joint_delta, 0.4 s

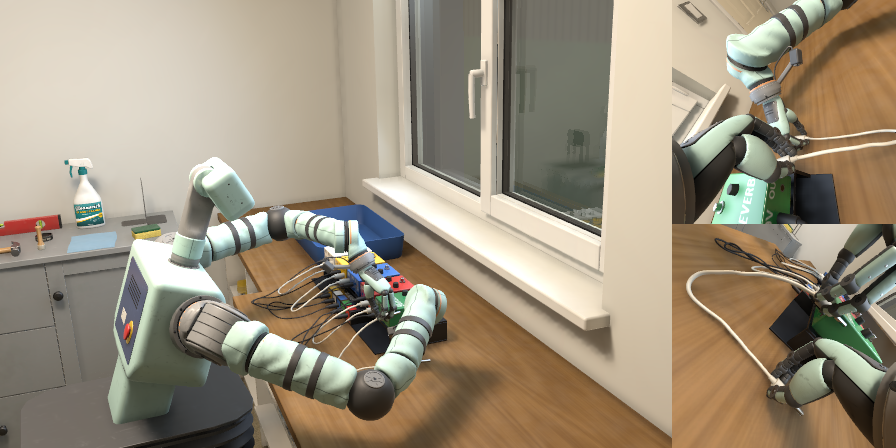R joints 70 54 -35 95 118 -90 -9, 583 -146 13, 0 -1 -100, 17 99 -1, 9, tips 13 27 105, 20 47 106, 6 50 106. L joints 108 41 -69 98 100 -70 42, 551 -71 104, 0 0 -100, -48 88 0, 5, tips 7 -32 104, 19 -44 104, 5 -54 108. Torso joints 90. Base. Camera -119 -1499 804, 36 89 -29, 92 -39 -5

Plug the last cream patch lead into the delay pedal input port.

R499499500499500500498491t502523492i498493497m499490496 L501501500501499500503495t509482492i499505498m499515493 B500500500
